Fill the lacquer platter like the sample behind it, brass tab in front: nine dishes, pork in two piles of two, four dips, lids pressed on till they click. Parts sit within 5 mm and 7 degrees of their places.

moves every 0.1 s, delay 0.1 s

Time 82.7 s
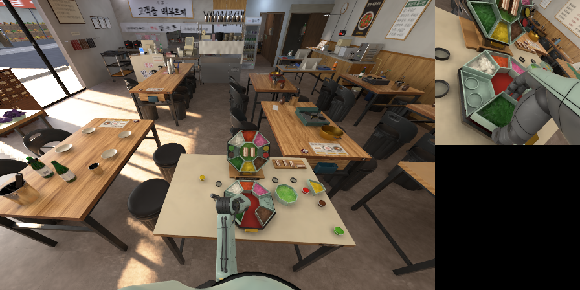C540 R526710349500600500575500567077t520509649i531604650m508604650r487552568e506675243 E538540

R500510500
R500507500
R500504500t501512500i499494500m500494500
Rt500504500i500498500m500498500
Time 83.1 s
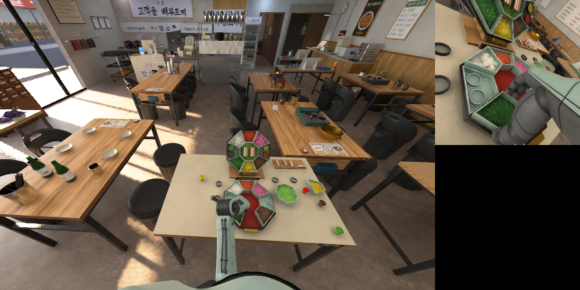C540 R526713349500600500575500567077t520509649i531604650m508604650r487552568e506675242 E538540

Rt500499500i500501500m500501500
hold
Rt500499500i500501500m500501500
Ri500501500m500501500
Rt500497500i500503500m500503500
Rt500493500i500507500m500507500r500499503
Rr500499506
Ri500503500m500503500r500499506
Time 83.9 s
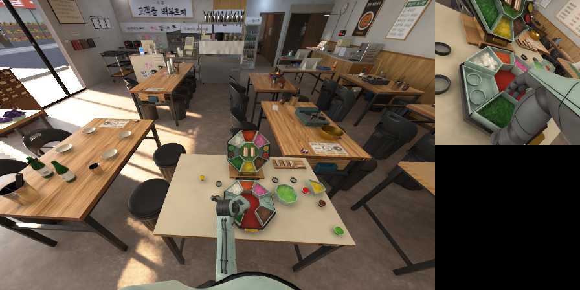C540 R526713349500600500575500567093t520501649i531613650m508613650r487551572e506675242 E538540

Rr500499506
Rr500498505
Rr500498505
hold
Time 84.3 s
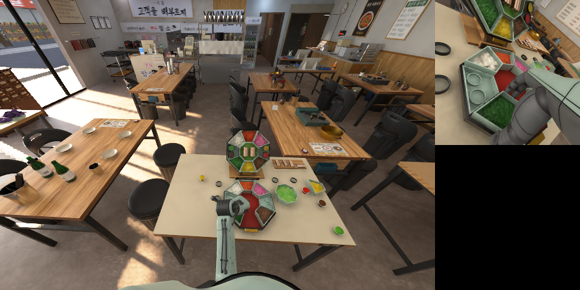C540 R526713349500600500575500567094t520500649i531612650m508612650r487549578e506675242 E538540

hold
R500496500
R500491500
R500484500
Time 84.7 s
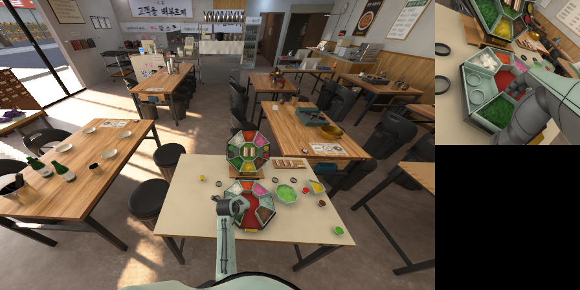C540 R526711349500600500575500567094t520500649i531612650m508612650r487548579e506675242 E538540

R501480501500501500500t500499500i500501500m500502500
R508484505500505500500t500495500i500505500m500505500
R517490510500510500500t500495500m500505500
R527492516499516500500
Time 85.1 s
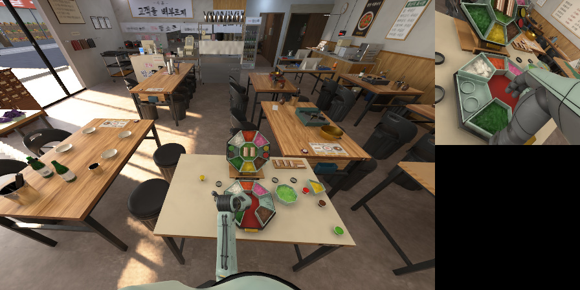C540 R530705351500600500580500561102t519496649i531616650m508616650r487548579e506675248 E538540

R535491521500520500500
R540490524500523499500
R542491525499524499500
R538493523500522499500
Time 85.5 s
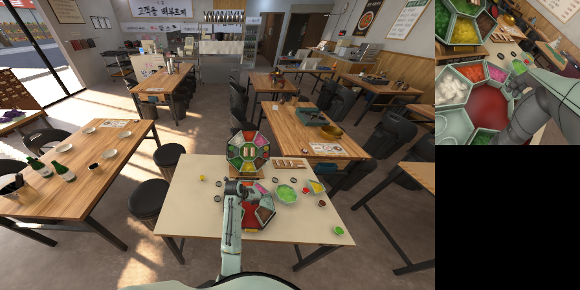C540 R547701361499600500595501531104t519495649i531617650m508617650r487548579e509671267 E538540

R532496519500518499500
R523498513500513499500
R515498509500509499500
R507499505500505499500
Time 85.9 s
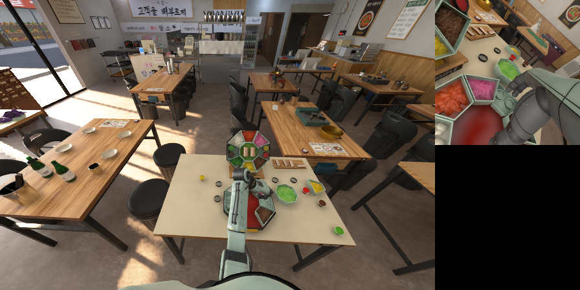C540 R558700368500600499600500509104t520495649i531617650m508617650r487548579e513667279 E538540

R502500501
hold
hold
hold
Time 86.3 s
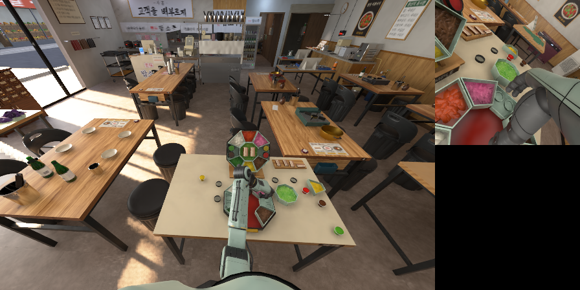C540 R558700368500600499600500508104t520495649i531617650m508617650r487548579e513666280 E538540

hold
B500500496
B500500490
B500500482
B500500474
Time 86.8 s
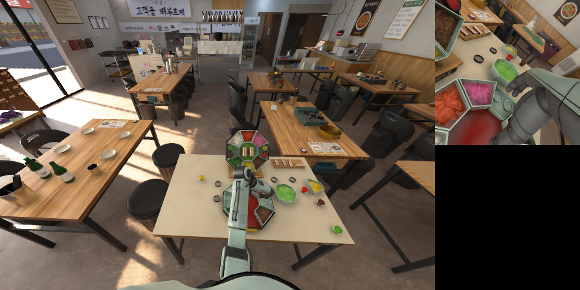C540 R558700368500600499600500508104t520495649i531617650m508617650r487548579e514666280 E538540

R501500500 B500500467
B500500461
R501500499 B500500455
B500500449
